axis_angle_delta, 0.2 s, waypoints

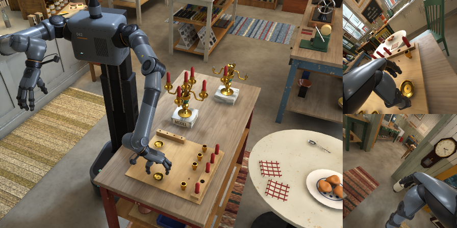R 607 -26 423, 0 0 -100, 100 0 0, 96, tips 17 -13 122, 29 106 123, 6 107 125, -18 107 121. L 558 486 60, 0 3 -100, 31 -95 -3, 70, tips 17 -3 124, 27 -89 125, 6 -90 124, -13 -40 67. Base. Camera 1475 805 1205, -75 -21 -63, -27 96 0

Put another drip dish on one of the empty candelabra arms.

right position: 0.0 0.0 0.0; thumb: 0.0 0.0 0.0
left position: 0.0 0.0 0.0; rotation: 0.29 -0.95 0.13 0.1; gripper: 7.0; thumb: 0.0 0.0 0.0; index: 0.0 0.0 0.0; middle: 0.0 0.0 0.0; ring: 0.0 0.0 0.0
base: 0.0 0.0 0.0
